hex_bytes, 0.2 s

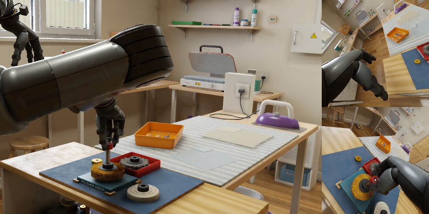R -144 318 1021, 0 100 -1, 30 1 95, 19, tips 17 29 123, 25 65 124, 6 65 124, -14 43 56. L -419 98 1145, 0 100 0, -30 0 -95, 96, tips 17 13 122, 29 -106 123, 6 -107 125, -18 -107 121. Camera 1291, 1 19 98, 100 -4 0

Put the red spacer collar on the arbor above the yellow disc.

8077F9840800800800F4C800800800800800800800800800800800800800800800800800800000800800800800800800800800800800800800
